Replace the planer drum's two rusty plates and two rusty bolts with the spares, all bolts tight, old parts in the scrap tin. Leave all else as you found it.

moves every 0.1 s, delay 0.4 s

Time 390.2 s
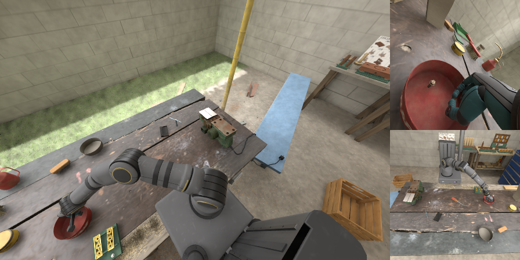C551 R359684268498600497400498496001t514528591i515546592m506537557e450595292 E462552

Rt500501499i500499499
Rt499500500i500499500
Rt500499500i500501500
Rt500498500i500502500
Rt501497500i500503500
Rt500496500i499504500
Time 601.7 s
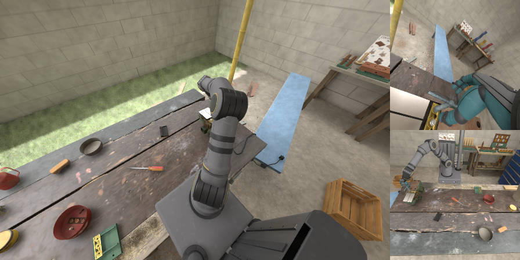C551 R536635403499600500594501534052t513507604i520572605m505571605e523558320 E462552

R502496501502421501500
R504492501503419502500
R505490501503417503500
R506493500502416504500
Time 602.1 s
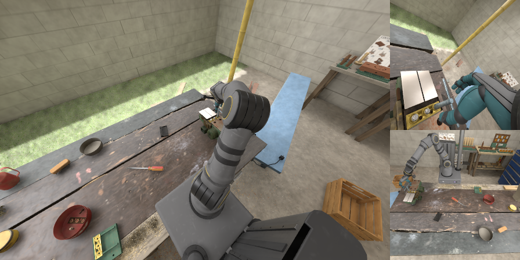C551 R534634402500600497534503594052t513507604i520572605m505571605e531552307 E462552

R506499499501415504500
R504507498500427504500
R502514498499450504500
R500516498499487503500e501519510
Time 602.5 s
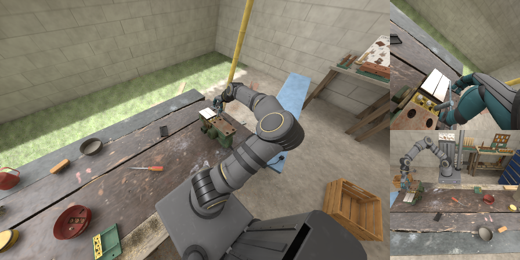C551 R534634402503600498454504589052t513507604i520572605m505571605e558569305 E462552

R499511499499526501500e511494479
R499508500499557500500m500499501
R499506500499575500500
R498506500499582501500m500495501
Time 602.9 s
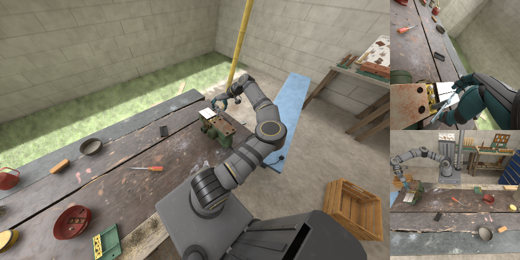C551 R536634401501600501405501531052t513507604i520572605m505571605e562589318 E462552

R498507499499585501500m500493501
R500507500500584501500
R501501501501581501500m500499500e396433509
R503494503503580500500m500501500
